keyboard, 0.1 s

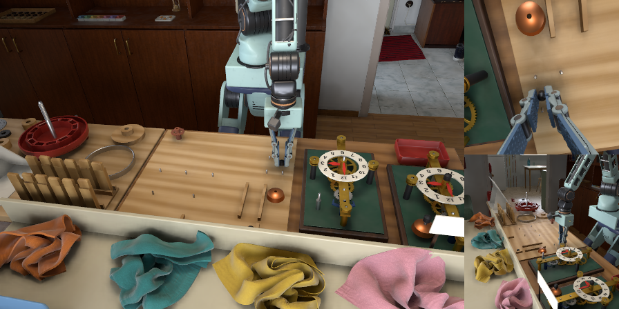R 102 640 798, 0 100 -1, -99 0 12, 14. Base. Camera 681, -4 61 79, 100 6 0

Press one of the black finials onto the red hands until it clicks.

> d5 r16 s3 x14
